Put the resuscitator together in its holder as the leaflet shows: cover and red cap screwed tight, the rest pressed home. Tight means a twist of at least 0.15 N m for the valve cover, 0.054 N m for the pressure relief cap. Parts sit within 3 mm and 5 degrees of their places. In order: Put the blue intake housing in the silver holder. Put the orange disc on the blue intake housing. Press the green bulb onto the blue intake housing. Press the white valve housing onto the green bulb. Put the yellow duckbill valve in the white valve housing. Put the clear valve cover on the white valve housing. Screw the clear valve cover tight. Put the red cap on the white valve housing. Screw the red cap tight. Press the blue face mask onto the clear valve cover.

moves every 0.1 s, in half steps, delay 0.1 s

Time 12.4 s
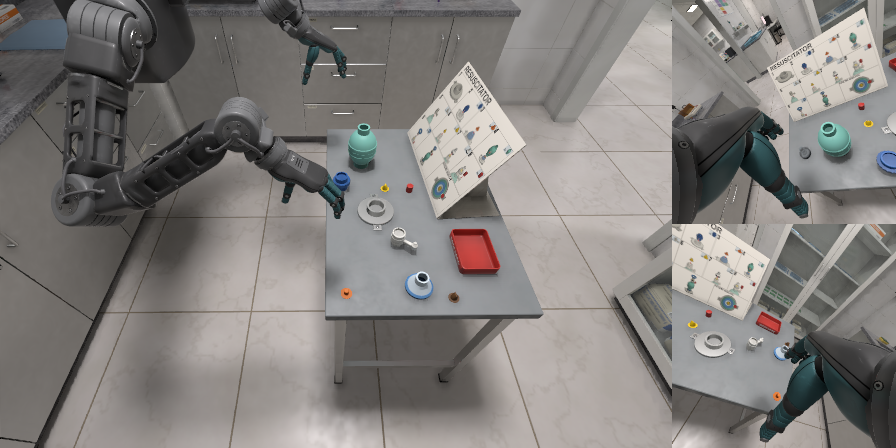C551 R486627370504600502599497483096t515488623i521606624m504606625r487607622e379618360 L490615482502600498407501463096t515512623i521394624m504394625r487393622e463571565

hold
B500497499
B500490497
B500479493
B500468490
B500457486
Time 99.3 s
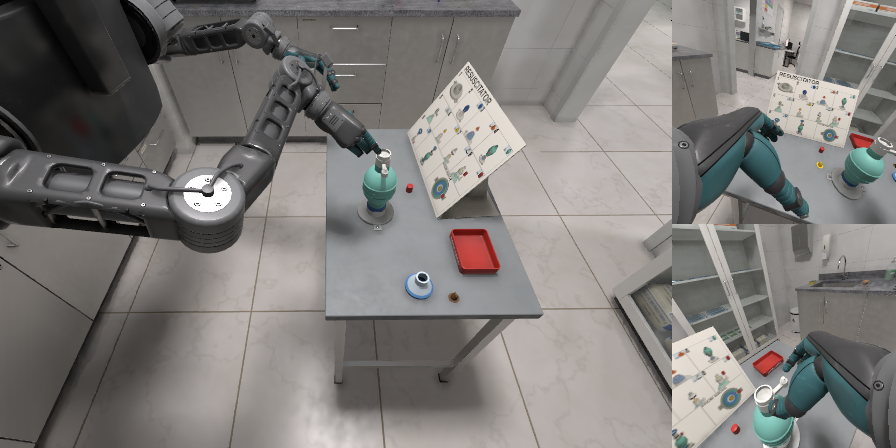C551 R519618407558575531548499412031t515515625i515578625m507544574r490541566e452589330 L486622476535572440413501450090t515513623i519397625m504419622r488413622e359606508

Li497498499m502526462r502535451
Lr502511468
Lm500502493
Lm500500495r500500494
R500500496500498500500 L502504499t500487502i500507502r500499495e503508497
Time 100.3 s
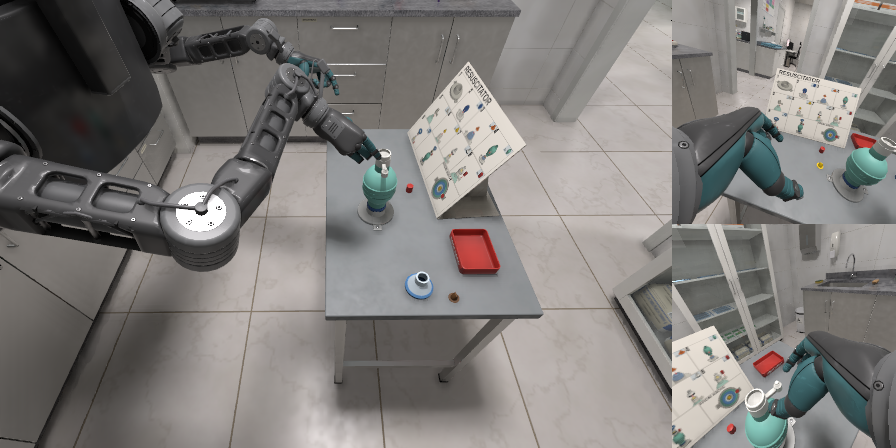C551 R517619398554575538559499419031t515515625i515578625m506544574r490541566e450590310 L491628473537571440415500448045t515493625i515410626m506456574r490460566e366616505

R482510370502454499500e433488318 L569584450497488497500t500488500i500512500
R482510363504452499500e411480322 L572588449497488497500t500490500i500512500
R480512364504452499500e390480336 L572588447497486497500t500499500i500504500
R481512366504452500500e382468359 L572586449499486496500i500501500
R482510370503452501500e383456384 L572586447499486496500t500499500i500503500
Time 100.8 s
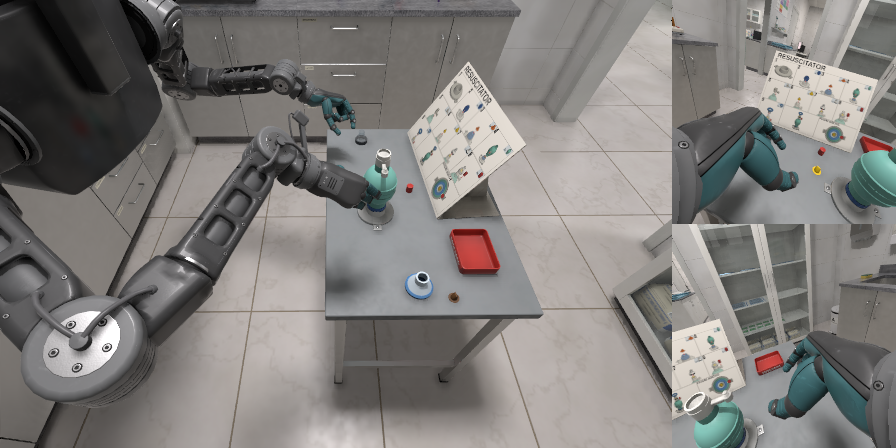C551 R512621369538573556583499444031t515515625i515578625m506544574r490541566e433587275 L507647462544569442420500440024t515480625i515425625m506456574r490460566e378630496

R485506382503456501500e395452412 L574584446497486497500t500487497i501515497m500500498r500500498
R488502402504464499500e417458440 L572580447497488497500t500499500i500502500m501500500r499500500
R493502430504476499500 L565570456497488497500t501489498i501510498m500500499r500500499
R497500458502484499500 L553558465499490498500t499504501i499495501m500500501r500500501
R499500481 L536540476i499497501e530514456
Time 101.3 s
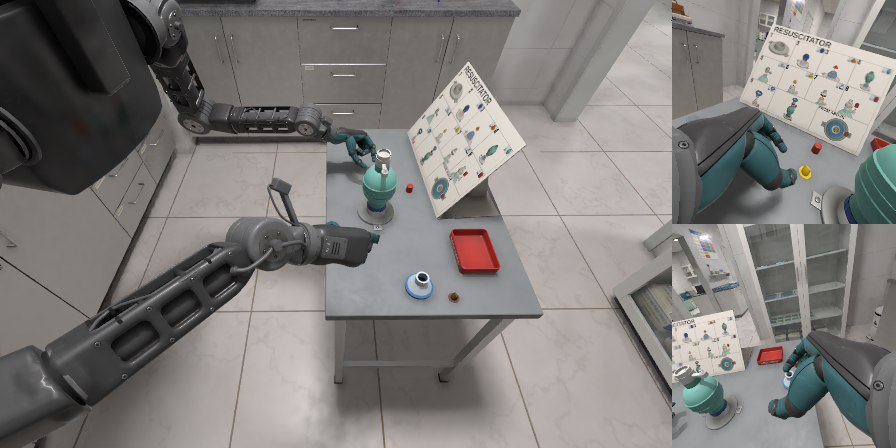C551 R507622342517571568597500476031t515515625i515578625m506544574r490541566e408576254 L527668448553565446428501431013t516473623i516434624m506457573r490460565e395645471

L522524485500496500500t499506501m500500501e520506479
L509510496
hold
hold
hold
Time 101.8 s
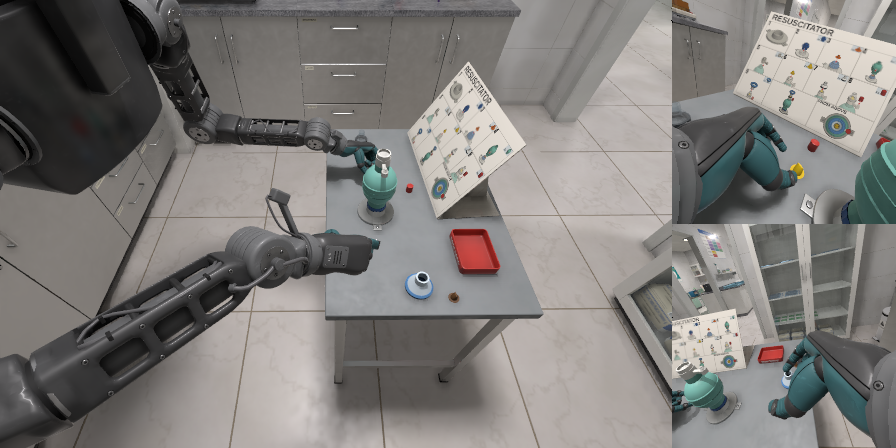C551 R507622340516571568598500478031t515515625i515578625m506544574r490541566e408576254 L532673445554565447430501429020t515478624i515429626m506457574r490460566e398646468

hold
hold
L499500503
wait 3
L507506495
L513512489
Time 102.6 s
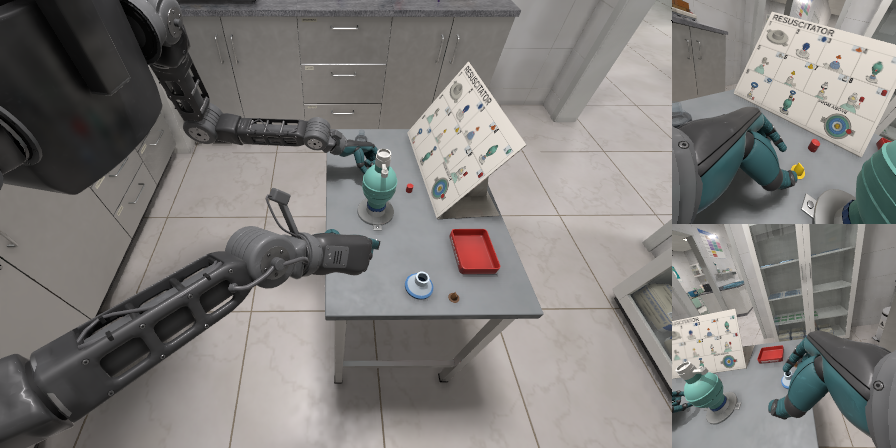C551 R507622340516571568598500478031t515515625i515578625m506544574r490541566e408576254 L532673445554565447430501429020t515478624i515429626m506457574r490460566e398646468

L519518482499500498500e519502493
L522524479e523498500
L522526479e526500494
L521524481e523502487
L514518486e516502492
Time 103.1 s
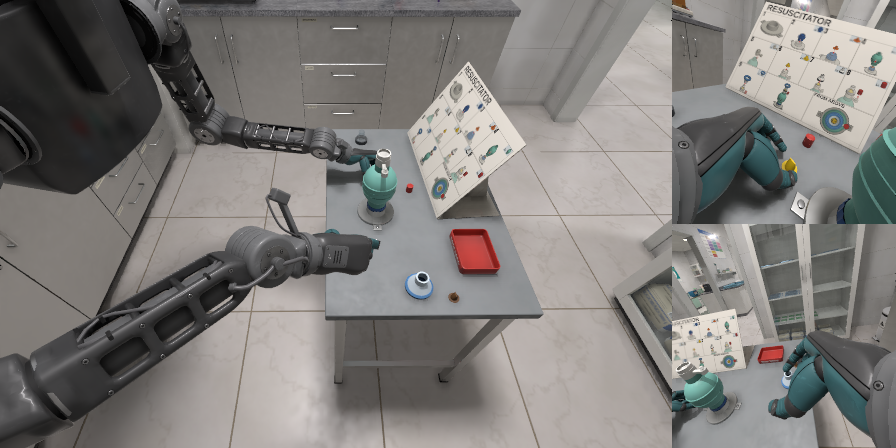C551 R507622341516571568598500478031t515515625i515578625m506544574r490541566e408576254 L536678441555565447430501429020t515478624i515429626m506457574r490460566e402646466

L508512493e511498500
Le506498504
R500502500 L500502500
hold
hold
